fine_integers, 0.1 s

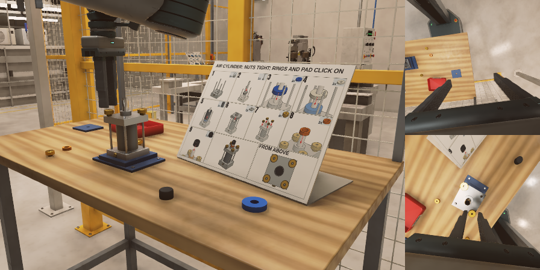R 454 -198 1006, -1 0 -100, -93 -37 1, 31. L 564 383 1297, 0 0 -100, 0 100 0, 128. Base. Camera -100 -953 1140, 76 60 -24, 62 -79 -1
45361,-19811,100559,25924,-17646,-53,3134,56360,38315,129670,16,-31394,27,12800,0,0,0

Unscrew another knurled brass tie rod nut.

45378,-19843,100431,25754,-17941,-11,3134,56342,38297,129676,24,-31412,17,12800,16,11,-1
